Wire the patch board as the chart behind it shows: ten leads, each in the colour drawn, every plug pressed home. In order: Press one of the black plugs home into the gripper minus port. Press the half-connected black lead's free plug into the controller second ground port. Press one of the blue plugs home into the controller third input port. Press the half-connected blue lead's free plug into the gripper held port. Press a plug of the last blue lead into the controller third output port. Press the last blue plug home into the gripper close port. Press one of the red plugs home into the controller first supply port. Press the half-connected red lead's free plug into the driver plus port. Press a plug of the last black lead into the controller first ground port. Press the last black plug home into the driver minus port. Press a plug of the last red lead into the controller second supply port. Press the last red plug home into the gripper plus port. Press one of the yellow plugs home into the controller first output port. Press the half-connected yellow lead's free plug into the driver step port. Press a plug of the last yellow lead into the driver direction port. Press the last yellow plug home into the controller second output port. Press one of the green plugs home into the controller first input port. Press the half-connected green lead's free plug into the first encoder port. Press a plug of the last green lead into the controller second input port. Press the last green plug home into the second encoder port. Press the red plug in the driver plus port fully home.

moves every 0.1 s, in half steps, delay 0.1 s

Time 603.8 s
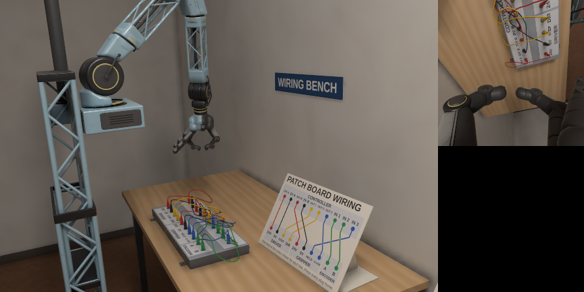C514 R477612693499599516400500495016t500479658i530625657m500519660r470625657e470431657

done
